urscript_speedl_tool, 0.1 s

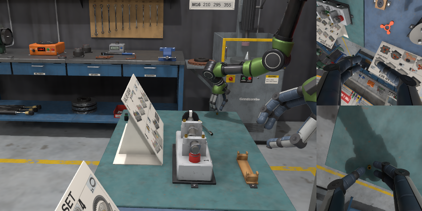R 341 545 1597, 0 100 0, -88 0 -48, 18, tips 0 -18 145, 12 17 147, -12 17 146. L 218 227 534, -60 72 36, -4 42 -91, 36, tips 0 27 145, 12 -26 146, -12 -26 146. Base. Camera 585, 0 32 95, 100 -1 0

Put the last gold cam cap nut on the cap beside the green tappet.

speedl(in_tool([0.001, 0.004, 0.050, 0.00, 0.03, -0.71]), a=5) # right
rq_move(219) # right
set_thumb([0.000, 0.000, 0.000]) # right
set_index([0.000, 0.000, 0.000]) # right
set_middle([0.000, 0.000, 0.000]) # right
speedl(in_tool([0.000, 0.000, 0.000, 0.00, 0.00, 0.00]), a=5) # left
rq_move(182) # left
set_thumb([0.000, 0.000, 0.000]) # left
set_index([0.000, 0.000, 0.000]) # left
set_middle([0.000, 0.000, 0.000]) # left
set_base([0.000, 0.000, 0.00])
